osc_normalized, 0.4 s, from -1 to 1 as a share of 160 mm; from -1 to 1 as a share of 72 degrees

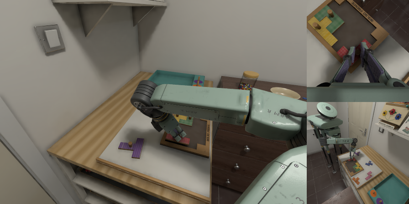R 646 -67 869, 25 -48 -84, -88 -48 1, 15. Base. Camera 245 6 1282, 83 5 -55, 6 -100 0

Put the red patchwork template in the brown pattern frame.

[0.006, 0.000, -0.030, 0.000, 0.000, 0.000, 1.00, 0.000, 0.000, 0.000]
